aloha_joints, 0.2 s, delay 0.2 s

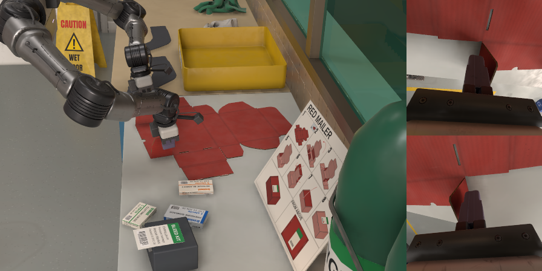R joints 68 57 -99 110 73 -54 43, 446 -249 864, 7 25 -97, 22 -95 -23, 0. L joints 56 30 -92 118 46 -76 103, 382 34 864, 17 -19 -97, 20 -95 23, 0. Torso joints 394. Camera 413 -1868 1827, 8 86 -50, 100 -8 1
[0.985, 0.517, -1.601, 2.053, 0.796, -1.335, 1.806, 0.00, 1.185, 0.990, -1.731, 1.914, 1.272, -0.947, 0.758, 0.00, 0.394]

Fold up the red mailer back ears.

[1.088, 0.529, -1.602, 1.793, 1.083, -1.379, 1.479, 0.01, 1.261, 0.781, -1.754, 1.559, 1.353, -1.145, 0.557, 0.00, 0.394]
